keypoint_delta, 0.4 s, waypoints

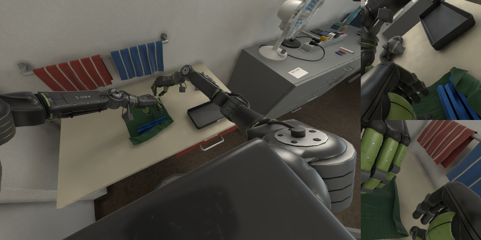R -133 527 519, -39 92 1, -92 -39 3, 11, tips 15 36 124, 22 62 127, 4 62 126, -13 64 124, -31 67 111. L -131 524 382, 18 98 11, -85 21 -48, 25, tips 14 -26 124, 24 -68 128, 3 -64 126, -13 -67 123, -29 -68 111. Base. Head -26 57. Camera 1349, 0 84 54, 100 0 0

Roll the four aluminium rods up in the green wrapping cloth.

R528450441581517502499508480t499477500i499519499m500518499r501517498l503516498 L447461452471505484523496509t501514500i498486498m501484499r500486499l501486499 B500500500
